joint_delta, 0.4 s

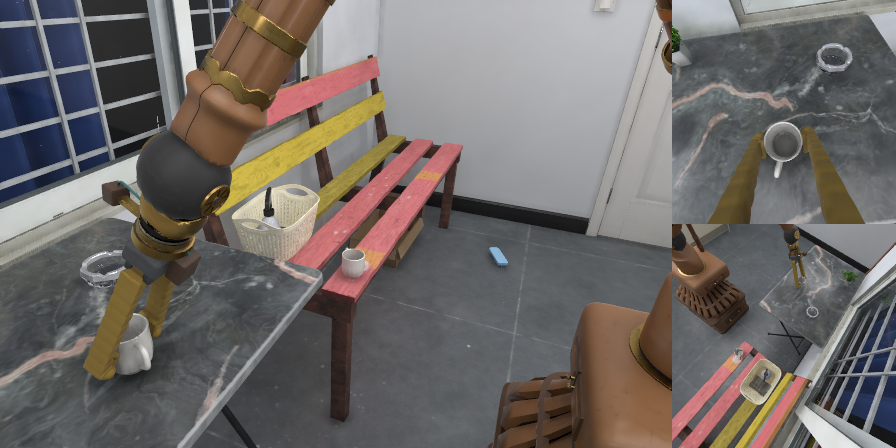R joints -31 33 113 -57 16 -97, 823 402 787, 47 1 -88, 2 -100 0, 69. Camera 349 752 1249, 35 -82 -46, -92 -40 2

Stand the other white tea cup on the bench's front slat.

R524457514583515399490
